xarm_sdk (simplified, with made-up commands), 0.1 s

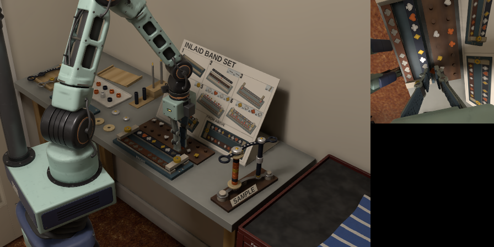R 412 64 61, 1 0 -100, 96 28 1, 16. Base. Camera -340 -1125 1093, 45 69 -56, 84 -54 0
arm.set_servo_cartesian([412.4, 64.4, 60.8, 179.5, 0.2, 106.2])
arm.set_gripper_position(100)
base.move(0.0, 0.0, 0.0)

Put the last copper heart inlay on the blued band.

arm.set_servo_cartesian([392.0, 70.6, 54.6, 180.2, 0.1, 102.5])
arm.set_gripper_position(80)
base.move(0.0, 0.1, 0.0)
